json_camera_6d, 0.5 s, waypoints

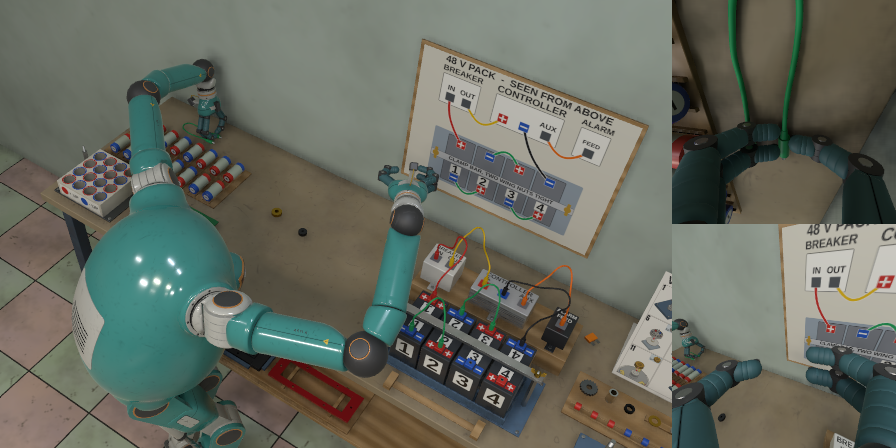R 174 -132 1772, 9 -54 84, 99 12 -3, 42, tips 0 -30 130, 12 29 130, -12 29 131. L -403 -293 2448, 7 81 58, 53 -52 67, 8, tips 0 13 130, 12 -12 130, -12 -11 130. Base. Camera 1603, 5 -68 -73
{"right": {"position": [0.174, -0.132, 1.772], "rotation": [0.085, -0.835, -0.543, 0.992, 0.122, -0.032], "gripper": 0.042, "thumb": [0.000, -0.030, 0.130], "index": [0.012, 0.029, 0.130], "middle": [-0.012, 0.029, 0.131]}, "left": {"position": [-0.403, -0.293, 2.448], "rotation": [-0.844, -0.261, 0.469, 0.532, -0.520, 0.668], "gripper": 0.008, "thumb": [0.000, 0.013, 0.130], "index": [0.012, -0.012, 0.130], "middle": [-0.012, -0.011, 0.130]}, "base": [0.000, 0.000, 0.000]}

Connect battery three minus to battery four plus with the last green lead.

{"right": {"position": [0.174, -0.132, 1.773], "rotation": [0.075, -0.837, -0.542, 0.993, 0.115, -0.040], "gripper": 0.042, "thumb": [0.000, -0.030, 0.130], "index": [0.012, 0.029, 0.130], "middle": [-0.012, 0.029, 0.131]}, "left": {"position": [-0.403, -0.291, 2.449], "rotation": [-0.842, -0.255, 0.476, 0.534, -0.523, 0.664], "gripper": 0.000, "thumb": [0.000, -0.004, 0.118], "index": [0.012, 0.003, 0.123], "middle": [-0.012, 0.004, 0.122]}, "base": [0.000, -0.001, 0.000]}
